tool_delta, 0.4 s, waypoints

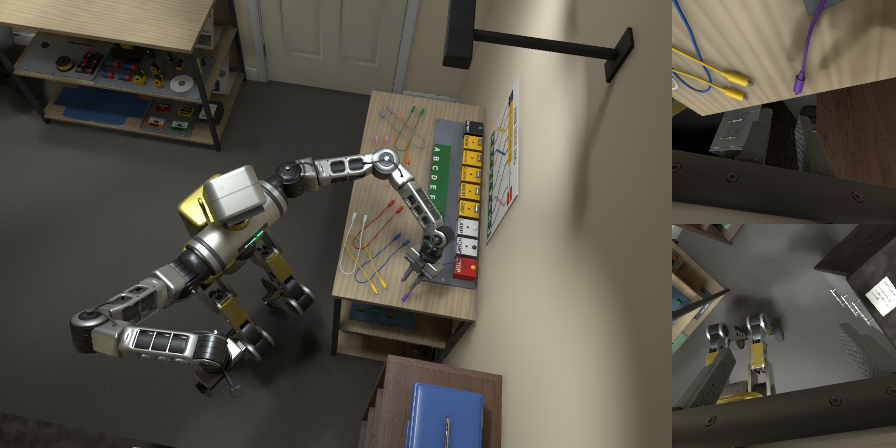R -238 1299 305, 0 100 0, -65 0 -76, 110. L 279 1549 665, -38 85 -35, 68 0 -73, 26. Base. Camera 1634, 2 87 49, 100 -3 0

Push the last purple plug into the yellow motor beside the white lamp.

R500500500 L511515537493481491500 B500500500
